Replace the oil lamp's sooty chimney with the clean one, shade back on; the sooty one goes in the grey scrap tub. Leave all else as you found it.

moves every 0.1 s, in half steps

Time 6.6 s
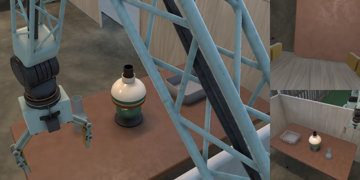C537 R441667383500600500585500552176e486481343

R500500500500500500460
R503496506500500500460
R509492517500500500460
R519484536500500500460
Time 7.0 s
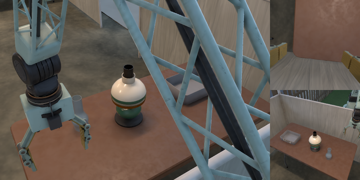C537 R443666385500600500585500552148e487480343

R529476557500500500460
R539466576500500500460
R547462586500500500462
R548460593
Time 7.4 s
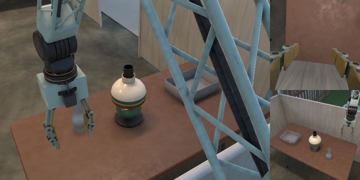C537 R450659399499600499585501552097e495479348

R548460595
R548460595
R548460595
R550460597
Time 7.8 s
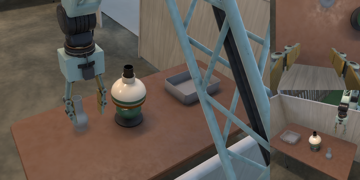C537 R460651419499600499585502552088e505478355

R548460595
R548462595
R548462595
R550462597
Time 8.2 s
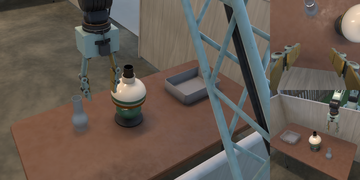C537 R472641442499600499585502552088e513480362

R550462595
R550462597
R548464597
R548466597
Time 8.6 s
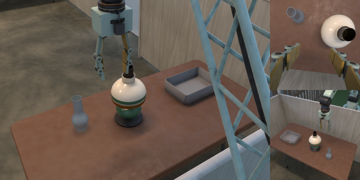C537 R482633462499600498585502552088e520483370

R550468597
R548470593
R543476584
R530488565
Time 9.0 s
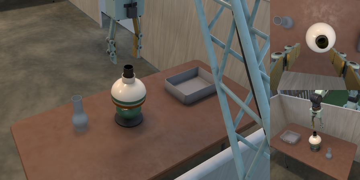C537 R492626481499600498585502552088e525490380

R520500542
R508504521
R503502508
hold
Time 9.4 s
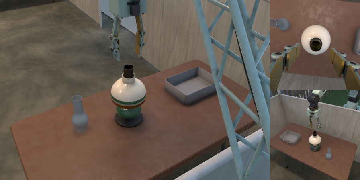C537 R494627485500600499585501552088e526492383

hold
R498502500
R500510500
R502522500
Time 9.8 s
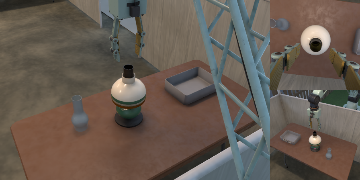C537 R494628485500600500585500552088e526492383

R502544502
R502564502
R500584502
R500588500
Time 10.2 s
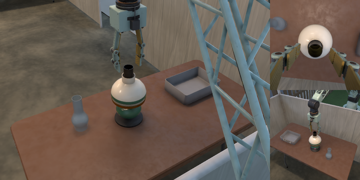C537 R494643485500600499585500552088e525497388

R500578500
R500560500
R500540500
R500524500
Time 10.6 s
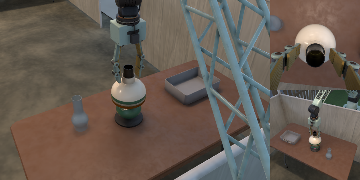C537 R494655485500600499585500552088e523503393

R500510500
hold
R500502500
hold
R500500500500500500460
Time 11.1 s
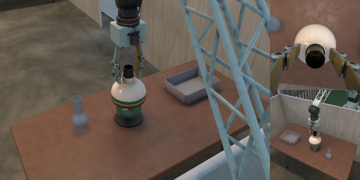C537 R494655485500600500585500552088e523503393

hold
hold
hold
hold
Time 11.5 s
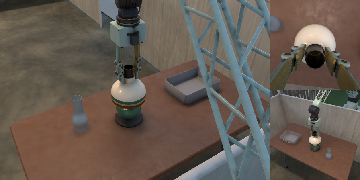C537 R494655485500600500585500552058e523503393

hold
R500498500
R500488500
R500474500
R500448500
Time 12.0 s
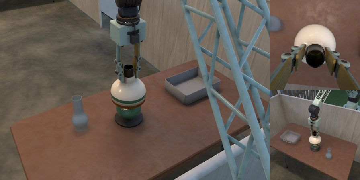C537 R494653485500600500585500552057e523502392

R500424500
R500400500
R500390498
R499386490
